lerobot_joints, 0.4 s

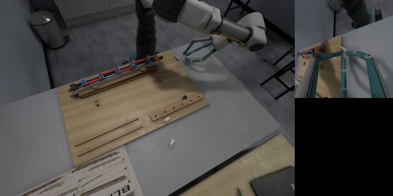R joints 100 -6 -113 63 -66 113 -165, 426 34 46, -44 -54 -71, 45 55 -70, 18, tips 0 -16 199, 13 7 199, -13 7 200. Torso joints 248. Base. Camera 850 -419 607, -43 23 -87, 43 90 3
{"j1.pos": 99.8, "j2.pos": -5.8, "j3.pos": -113.2, "j4.pos": 62.6, "j5.pos": -65.8, "j6.pos": 113.4, "j7.pos": -164.8, "grip.pos": 10, "thumb_x.pos": 0.0, "thumb_y.pos": -15.7, "thumb_z.pos": 199.3, "index_x.pos": 13.2, "index_y.pos": 7.2, "index_z.pos": 199.4, "middle_x.pos": -13.1, "middle_y.pos": 7.5, "middle_z.pos": 199.6, "t1.pos": 248.1, "forward.pos": 0.0, "left.pos": 0.0, "turn_left.pos": 0.0}

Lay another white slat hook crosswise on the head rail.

{"j1.pos": 97.9, "j2.pos": -2.6, "j3.pos": -113.6, "j4.pos": 68.7, "j5.pos": -66.2, "j6.pos": 110.1, "j7.pos": -160.2, "grip.pos": 10, "thumb_x.pos": 0.0, "thumb_y.pos": -14.9, "thumb_z.pos": 200.0, "index_x.pos": 13.4, "index_y.pos": 7.4, "index_z.pos": 199.5, "middle_x.pos": -13.3, "middle_y.pos": 7.7, "middle_z.pos": 199.7, "t1.pos": 248.1, "forward.pos": 0.0, "left.pos": 0.0, "turn_left.pos": 0.0}
